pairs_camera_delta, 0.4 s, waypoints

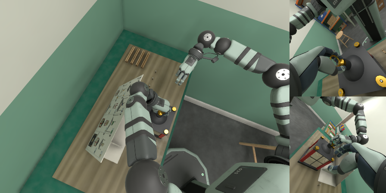R 172 -79 689, -27 58 77, -55 57 -62, 40, tips 12 13 104, 20 65 105, 5 65 105, -8 34 55. L 73 73 675, -1 38 92, -99 -14 5, 19, tips 13 -23 104, 21 -56 105, 5 -55 104, -8 -34 49. Base. Camera 880, 8 -38 -92

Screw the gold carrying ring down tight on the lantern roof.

R: position x=+1 y=+0 z=+0 rotation rx=+0.2 ry=+0.4 rz=-0.2 grip=-1 thumb thumb_x=+0 thumb_y=+0 thumb_z=+0 index index_x=+0 index_y=+0 index_z=+0 middle middle_x=+0 middle_y=+0 middle_z=+0 ring ring_x=-1 ring_y=+0 ring_z=+0 | L: position x=+1 y=+1 z=-1 rotation rx=-2.7 ry=+9.6 rz=+23.7 grip=-14 thumb thumb_x=+0 thumb_y=-9 thumb_z=-2 index index_x=-1 index_y=+6 index_z=-2 middle middle_x=+0 middle_y=+1 middle_z=+0 ring ring_x=+0 ring_y=-2 ring_z=-2 | base forward=+0 left=+0 turn_left=+0.0
